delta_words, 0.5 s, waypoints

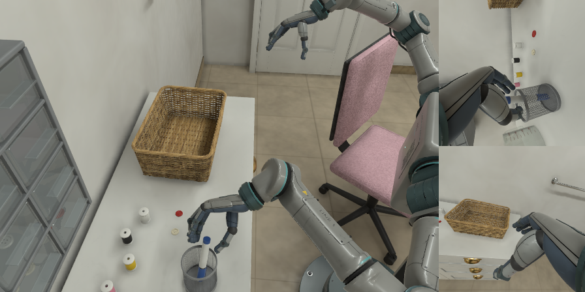R 211 483 962, -21 91 -36, -91 -4 41, 93, tips 15 -10 122, 21 104 119, 4 105 123, -12 105 119, -28 102 98. L -25 667 397, -35 67 -66, 88 0 -47, 42, tips 15 -20 121, 21 -76 123, 4 -76 123, -12 -77 120, -28 -78 107. Camera 1586, 0 68 73, 100 0 0

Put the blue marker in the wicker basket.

R right 0t500500500i500500500m500500500r500500500l500499501 L right 0 close 31t500484501i500518499m500516500r500518499l500518501
